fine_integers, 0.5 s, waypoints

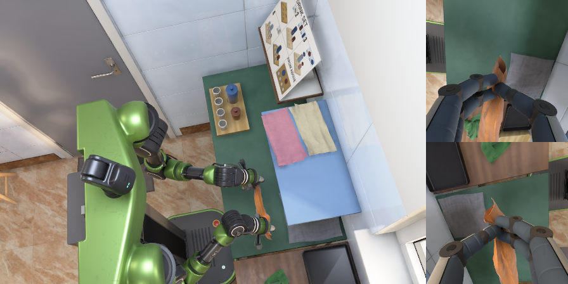R 413 -90 295, 17 -2 -99, -98 11 -17, 0, tips 0 -3 141, 12 6 145, -12 6 144. L 413 109 295, 18 1 -98, 98 6 18, 0, tips 0 5 141, 12 -8 144, -12 -7 144. Base. Camera 366 -329 1825, -6 40 -91, 98 -16 -13
41347,-9045,29540,-20073,22558,-1930,0,0,-326,14122,1152,610,14465,-1151,635,14423,41322,10869,29471,20688,21893,2000,0,0,487,14068,1151,-771,14379,-1152,-682,14410,0,0,0

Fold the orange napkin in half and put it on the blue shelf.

43395,-7972,41163,-20145,22652,-1831,0,0,1273,13206,1151,-867,13745,-1151,-796,13704,43541,11892,41060,20706,21892,1991,0,0,-911,13282,1152,457,13790,-1152,626,13773,-1,39,-1
